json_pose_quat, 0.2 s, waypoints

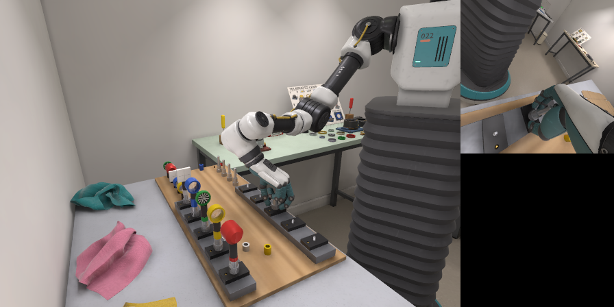R 467 -308 64, 0 0 -100, -22 97 0, 26, tips 15 27 124, 24 67 126, 6 67 125, -10 40 66, -22 39 60. Base. Camera 1088 -23 459, -77 -54 -34, -56 83 -4
{"arm": {"position": [0.467, -0.308, 0.064], "rotation": [0.000, 0.113, -0.994, -0.001], "gripper": 0.026, "thumb": [0.015, 0.027, 0.124], "index": [0.024, 0.067, 0.126], "middle": [0.006, 0.067, 0.125], "ring": [-0.010, 0.040, 0.066], "little": [-0.022, 0.039, 0.060]}, "base": [0.000, 0.000, 0.000]}

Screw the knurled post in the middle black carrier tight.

{"arm": {"position": [0.467, -0.307, 0.063], "rotation": [0.002, 0.111, -0.994, -0.003], "thumb": [0.014, 0.026, 0.124], "index": [0.024, 0.067, 0.125], "little": [-0.021, 0.039, 0.060]}, "base": [0.001, 0.000, -0.001]}
